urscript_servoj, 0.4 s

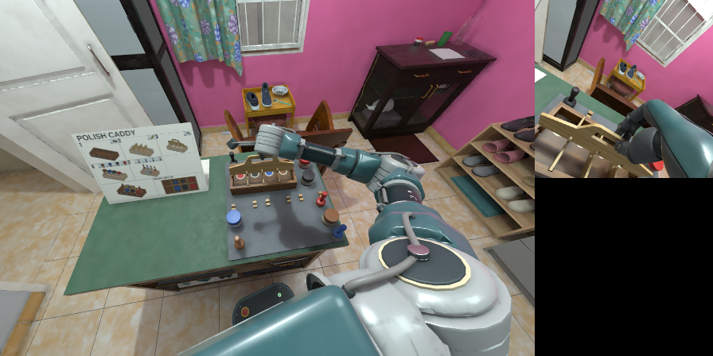R joints 47 50 -57 114 25 -84 73, 558 -186 188, 8 0 -100, 95 -31 8, 0, tips 14 40 125, 24 54 126, 6 56 125, -10 42 56, -22 42 51. Torso joints 841. Base. Head -22 55. Camera 120 -31 701, 53 -21 -82, -38 -93 0
servoj([0.8163, 0.8646, -1.0020, 1.9898, 0.4416, -1.4668, 1.2662])
rq_move(254)
set_thumb([0.014, 0.040, 0.125])
set_index([0.024, 0.054, 0.126])
set_middle([0.006, 0.056, 0.125])
set_ring([-0.010, 0.042, 0.056])
set_little([-0.022, 0.042, 0.051])
set_torso([0.841])
set_base([0.000, 0.000, 0.0000])
set_head([-0.3851, 0.9597])

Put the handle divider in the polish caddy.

servoj([0.7965, 0.8620, -1.0090, 1.9769, 0.4222, -1.4449, 1.2726])
rq_move(253)
set_thumb([0.017, 0.054, 0.119])
set_index([0.022, 0.047, 0.123])
set_middle([0.006, 0.049, 0.123])
set_little([-0.021, 0.041, 0.052])
set_head([-0.3829, 0.9603])
